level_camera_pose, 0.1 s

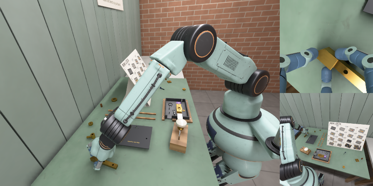R -213 496 334, -49 85 19, 79 53 -32, 31, tips 0 -23 147, 20 13 146, -20 12 147. Base. Camera 524, -3 49 87, 100 6 0
R447624334451585519579553468031t500500500i500500500m500500500 B500500500

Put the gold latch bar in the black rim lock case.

R447624334451585519579553468030i500499500
